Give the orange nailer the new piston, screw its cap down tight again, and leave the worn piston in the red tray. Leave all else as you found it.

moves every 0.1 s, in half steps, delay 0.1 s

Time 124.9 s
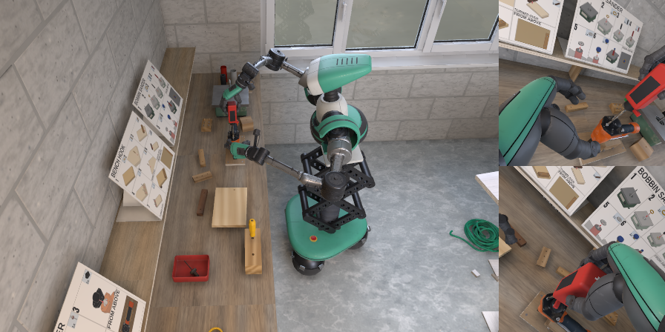C543 R472774645501600498402501479035t518521624i521572625m504571624r487567621l472568609e526752726 L480794608501542591600500500070t515496624i524411625m507411625r490460566l479461560e577783521

hold
hold
hold
hold
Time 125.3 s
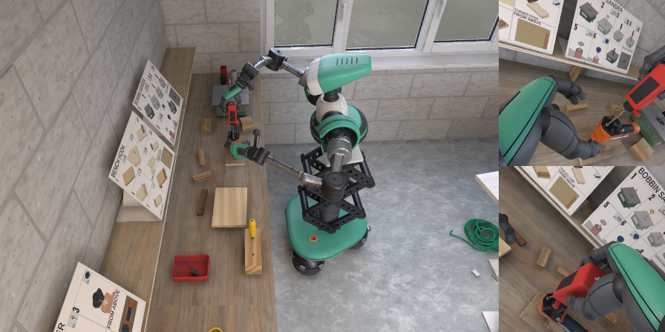C543 R472774645501600498402501479035t518521624i521572625m504571625r487567621l472568609e526752726 L480794608501542591600500500070t515496624i524411625m507411625r490460566l479461560e577782521

hold
hold
hold
hold
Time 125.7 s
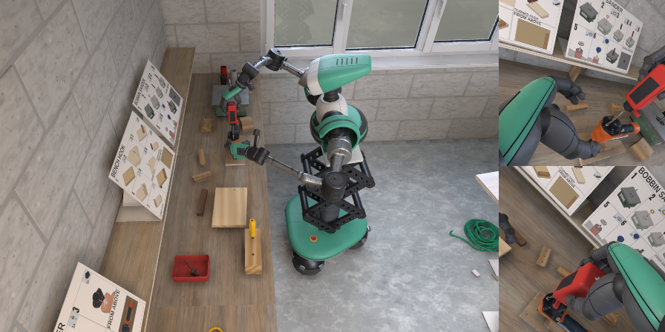C543 R472774645501600498402501479035t518521624i521572625m504571625r487567621l472568609e526752726 L480794608501542591600500500070t515496624i524411625m507411625r490460566l479461560e577782521

hold
hold
hold
hold
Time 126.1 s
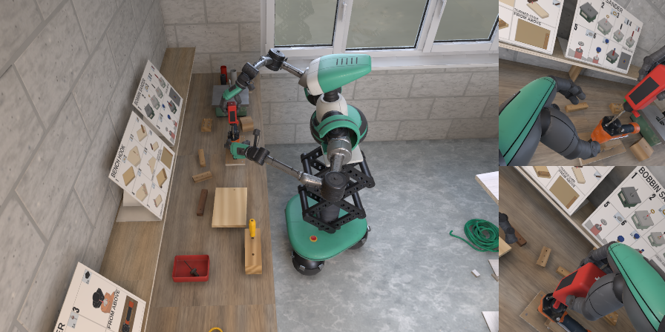C543 R472774645501600498402501479035t518521624i521572625m504571625r487567621l472568609e526752726 L480794608501542591600500500070t515496624i524411625m507411625r490460566l479461560e577782521

hold
hold
hold
Rt505541484r501493498
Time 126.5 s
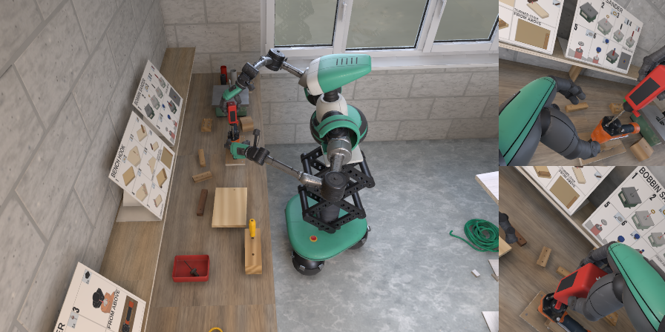C543 R472774644502600498402501478035t508522623i522570625m505574625r486571622l472568609e526752726 L480794607500542591600500500070t515496624i524411625m507411625r490460566l479461560e577782521

Rt514540484i498480493m500484495
Rt523541484i498483494m498483495r502490497
Rt525541484
Rt526542483i498483495r501491497
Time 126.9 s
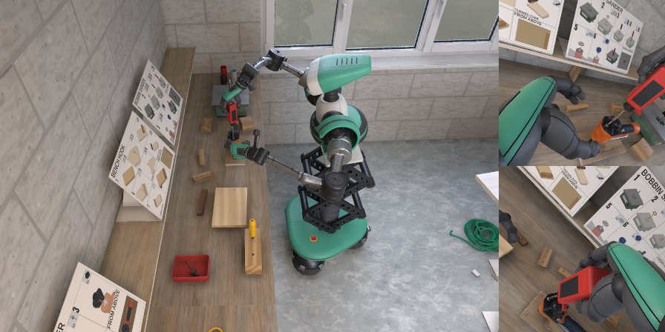C543 R472774644501600498403501477034t502522623i522568625m506574625r487570622l472568609e526752727 L480794607500542591600500500070t515496624i524411625m507411625r490460566l479461560e577782521

hold
Rt526543482r501492498
hold
hold
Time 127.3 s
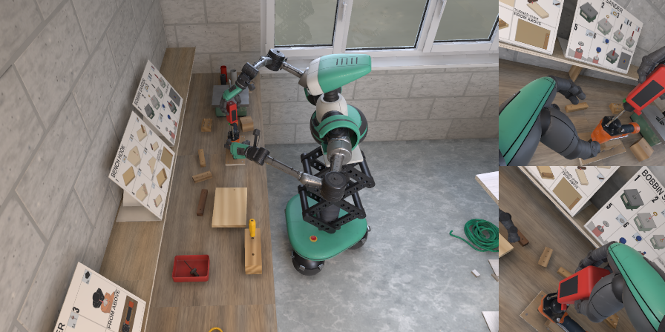C543 R472774645502600498403501476035t504521623i522568625m506575625r486570622l472568609e526752727 L480794608501542591600500500070t515496624i524411625m507411625r490460566l479461560e577782521

hold
hold
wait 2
Ri497481494m498482495
hold
